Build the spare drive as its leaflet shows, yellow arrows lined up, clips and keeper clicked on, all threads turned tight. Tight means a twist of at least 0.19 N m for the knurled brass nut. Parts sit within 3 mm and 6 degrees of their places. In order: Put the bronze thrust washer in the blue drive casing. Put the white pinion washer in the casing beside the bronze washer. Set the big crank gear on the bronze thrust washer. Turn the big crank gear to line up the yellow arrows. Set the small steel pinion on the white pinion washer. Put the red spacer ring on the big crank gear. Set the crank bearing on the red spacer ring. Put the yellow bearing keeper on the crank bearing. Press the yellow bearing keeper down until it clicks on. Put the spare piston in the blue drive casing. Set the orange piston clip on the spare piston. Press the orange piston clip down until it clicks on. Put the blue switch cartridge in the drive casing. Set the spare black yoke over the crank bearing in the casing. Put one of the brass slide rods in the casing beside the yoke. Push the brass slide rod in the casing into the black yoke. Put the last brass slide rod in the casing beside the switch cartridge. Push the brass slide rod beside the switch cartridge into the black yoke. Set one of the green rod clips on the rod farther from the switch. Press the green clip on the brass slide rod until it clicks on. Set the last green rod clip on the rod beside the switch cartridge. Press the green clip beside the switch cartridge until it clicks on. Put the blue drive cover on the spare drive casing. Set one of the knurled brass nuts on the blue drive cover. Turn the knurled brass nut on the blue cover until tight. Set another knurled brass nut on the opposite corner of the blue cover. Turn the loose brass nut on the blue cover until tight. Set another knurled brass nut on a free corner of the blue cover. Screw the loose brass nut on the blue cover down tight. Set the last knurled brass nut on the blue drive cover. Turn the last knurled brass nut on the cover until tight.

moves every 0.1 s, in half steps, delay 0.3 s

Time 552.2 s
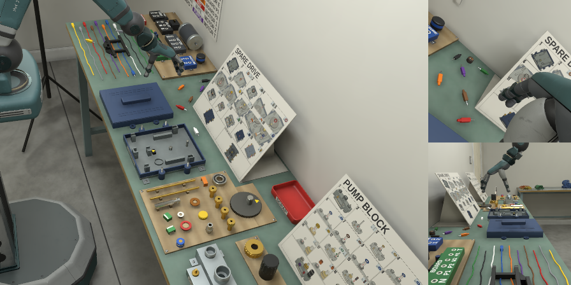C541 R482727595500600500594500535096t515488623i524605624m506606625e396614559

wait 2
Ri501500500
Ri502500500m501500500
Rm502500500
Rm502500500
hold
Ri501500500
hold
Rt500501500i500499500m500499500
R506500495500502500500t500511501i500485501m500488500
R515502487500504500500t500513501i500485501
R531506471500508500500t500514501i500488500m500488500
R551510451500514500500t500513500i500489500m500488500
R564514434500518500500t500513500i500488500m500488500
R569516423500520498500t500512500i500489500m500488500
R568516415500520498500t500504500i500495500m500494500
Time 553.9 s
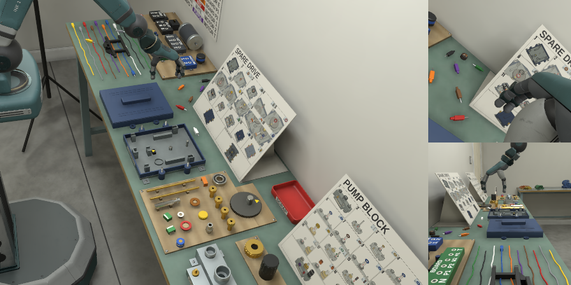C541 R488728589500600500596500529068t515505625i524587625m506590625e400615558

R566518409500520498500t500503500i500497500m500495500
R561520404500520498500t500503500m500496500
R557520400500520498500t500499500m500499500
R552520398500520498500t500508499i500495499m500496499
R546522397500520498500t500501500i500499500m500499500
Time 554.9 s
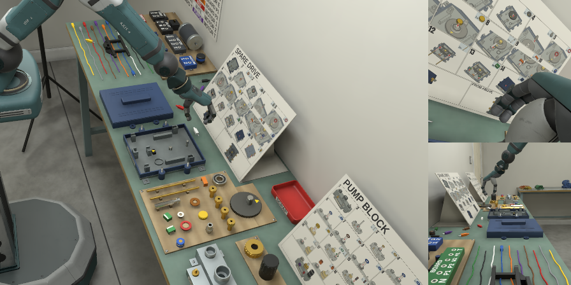C541 R516738545501600500600499495036t515522624i524573625m506574625e419627546

R518524392500518498500
R511526390500518498500
R507526389500518498500
R503526389500518498500
R499526390500518498500
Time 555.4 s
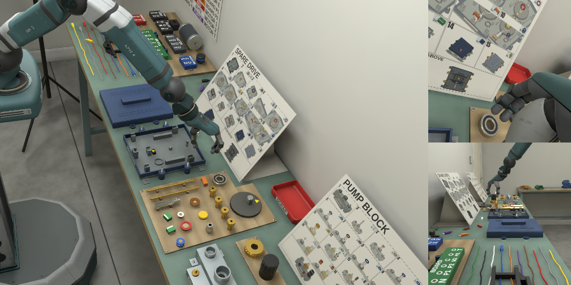C541 R523745515501600500597499477042t515518624i524575625m506576625e427636533

R496526394498516498500
R491524402498516498500
R490520423500512500500
R493512446500508500500
R495506470
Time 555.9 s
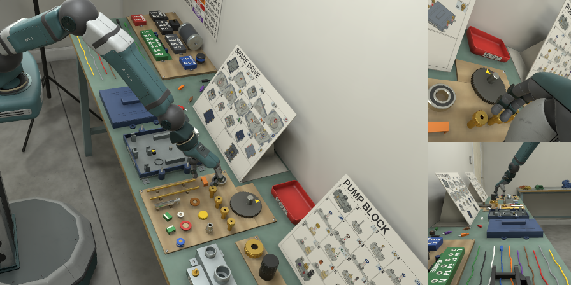C541 R523752488502600499593498462042t515518624i524575625m506576625e430644522

hold
hold
R500500500500500500500
hold
R496506502
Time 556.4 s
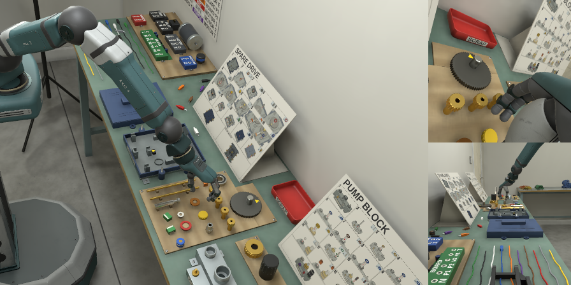C541 R521753481502600499591498459042t515518624i524575625m506576625e430646518

R492514505
R489526509
R483538514
R483544512
R489542509
R496534504
R498528502
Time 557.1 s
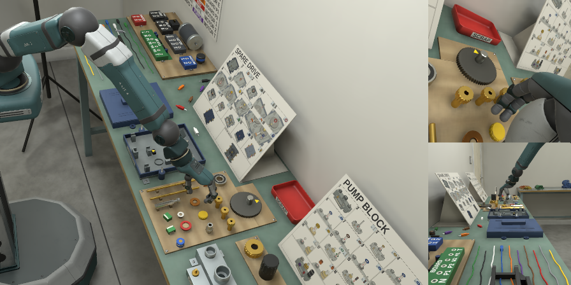C541 R519760483502600499591498459042t515518624i524575625m506576625e431648518

R500518500
hold
hold
Rt500501500i500499500m500499500
Rt500505500i500495500m500490500
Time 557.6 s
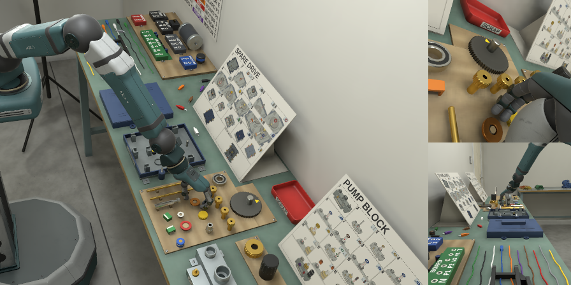C541 R518767484502600499591498459042t515518624i524575625m506576625e433651517

hold
Rt500504500i500495500m500496500
Rt500503500i500495500m500498500
Rt500503500i500496500
Rt500504500
Rt500502500
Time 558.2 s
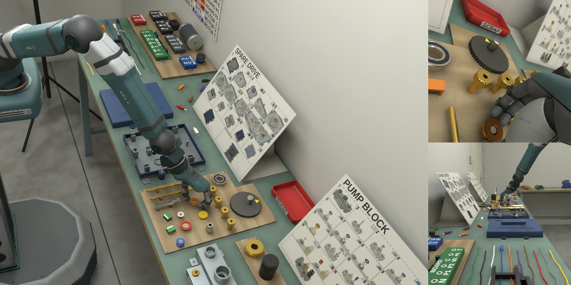C541 R518767484502600499591498459031t515523624i524570625m506568625e433651517

Rt500506499i500497499m500497499
Rt501511497i499495498m500495498
Rt501511497i499494499m500495498
Rt501512497i499493499m500494498
hold
hold
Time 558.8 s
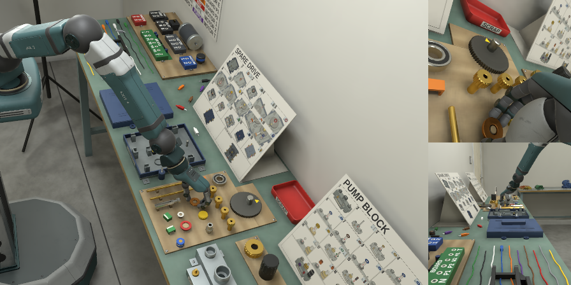C541 R518767484502600499591498459025t515526624i524566625m506566625e433651517

R500490500
R498476502
R495456513500498500500
R489444527500496500500
R479448554500492500500
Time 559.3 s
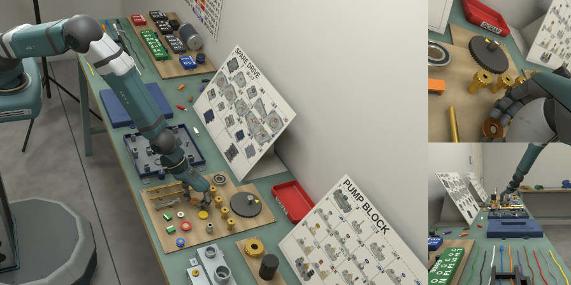C541 R518766484502600499591498459024t516527624i524566625m506566625e432650518

R469462577500490500500
R465478592500486500500
R463488594500486502500
R463494596500486502500
R463498598500484502500
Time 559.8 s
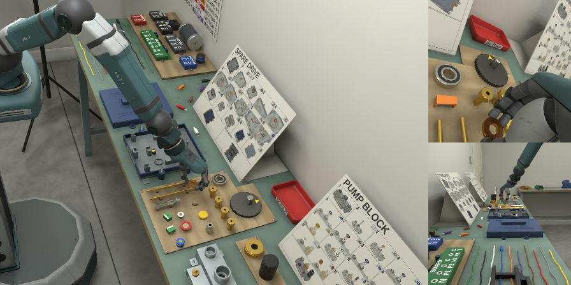C541 R514755494503600499593497464024t516527624i524566625m506566625e427639524

R463502600500484500500
R463506600502484500500
R463510598502482502500
R465518594500482502500
R470530581500484500500
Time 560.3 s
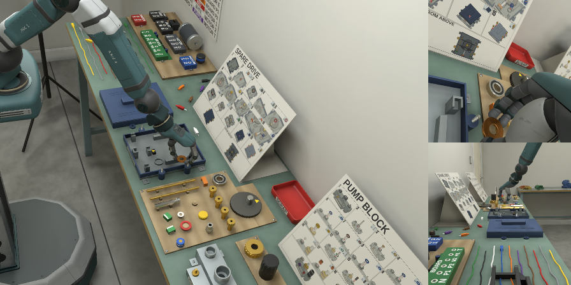C541 R503753521503600499598497478024t516527624i524566625m506566625e421630536

R476540567502488500500
R486538542502492502500
R496528518
R499516506
hold
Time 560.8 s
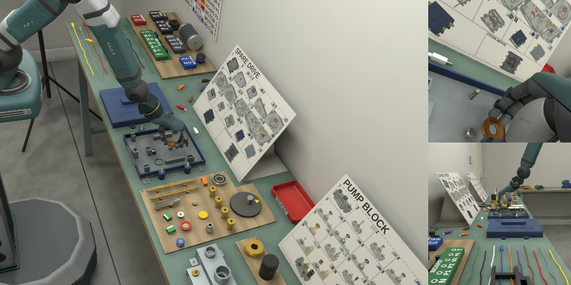C541 R495759539503600500600497491024t516527624i524566625m506566625e423630542

hold
hold
R502502500504506500500
R502504498508512497500
R500506498508510497500
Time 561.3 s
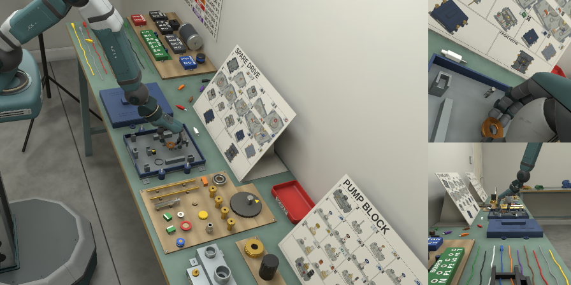C541 R495763542502600500600498492024t516527624i524566625m506566625e425632543

R500508500504506500500
R500510500
R500510500
R500506500
R500502500
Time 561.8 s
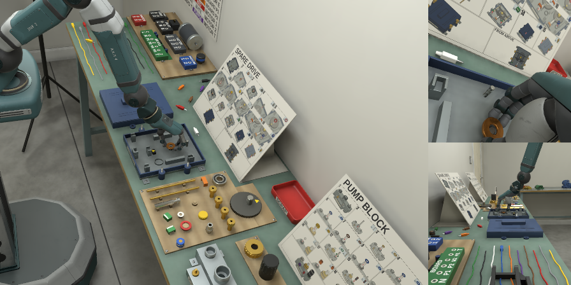C541 R495765542503600505599498486024t516527624i524566625m506566625e426634543

hold
hold
Rt500505499i499497499m500497499
Rt499500500i500499500m500499500
R500500500t500498500i500502500m500502500
Rt500497500i500504500m500505500
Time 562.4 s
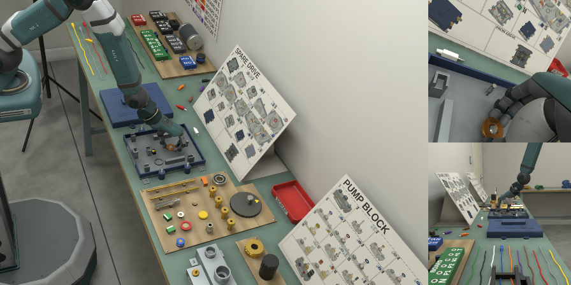C541 R495766542503600505599498486024t516526624i524566625m506566625e427634543

Rt500496500i500505500m500505500
Rt500497500i500505500m500504500
hold
Rm500502500
hold
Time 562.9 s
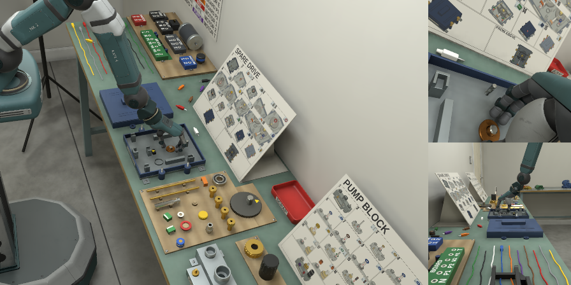C541 R495766542503600505599498486035t515522624i524572626m506571625e427634543

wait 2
R500488500
R498472504
R492452523500496500500
R486442546500490500500t500503500i500496500m500496500
R479450574500482500500t501508499i499495499m500497499
R473468597500476500500t500503500i500497500m500497500
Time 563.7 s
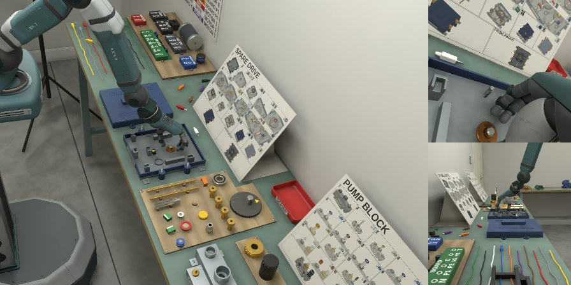C541 R495763542503600505599498486037t515521624i524573626m506573625e425633543

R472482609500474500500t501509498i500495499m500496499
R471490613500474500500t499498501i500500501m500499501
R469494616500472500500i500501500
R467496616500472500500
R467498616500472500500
